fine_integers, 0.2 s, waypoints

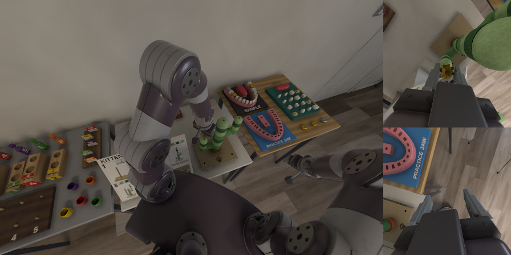R 410 -327 218, 40 -15 -90, -34 -94 1, 78. L 369 121 265, 20 -4 -98, -21 -98 0, 36. Base. Head 25 57. Camera 5 29 888, 50 23 -84, 42 -91 0
40985,-32674,21823,29418,-5162,6627,7834,36923,12070,26502,30871,-3266,3126,3585,0,0,0,4296,9897

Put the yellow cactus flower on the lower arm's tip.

40979,-32673,21825,29413,-5159,6629,7834,36845,12168,25931,30872,-3264,3127,3428,-4,5,2,4293,9897
